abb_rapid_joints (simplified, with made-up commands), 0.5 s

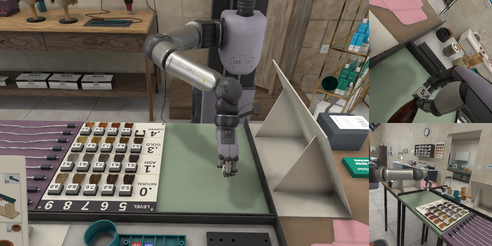R joints 97 38 80 85 -110 -64 55, 610 -108 937, -9 0 -100, 100 -3 -9, 19, tips 13 23 105, 20 55 105, 5 53 106, -8 35 50. Torso joints 752. Base. Camera 1108 -225 1433, -82 0 -58, -1 100 1
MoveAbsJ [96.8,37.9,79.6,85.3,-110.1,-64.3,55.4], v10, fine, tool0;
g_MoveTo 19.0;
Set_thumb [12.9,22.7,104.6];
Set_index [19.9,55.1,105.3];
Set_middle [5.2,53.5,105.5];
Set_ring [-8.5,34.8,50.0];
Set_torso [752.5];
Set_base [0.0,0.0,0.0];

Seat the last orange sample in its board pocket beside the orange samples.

MoveAbsJ [99.6,72.0,78.3,112.4,-109.5,-62.9,44.6], v300, fine, tool0;
g_MoveTo 4.4;
Set_thumb [12.7,28.4,103.5];
Set_index [19.7,53.2,104.9];
Set_middle [5.1,50.5,104.7];
Set_ring [-8.4,34.8,49.9];
Set_torso [753.6];
Set_base [0.1,-0.1,0.0];
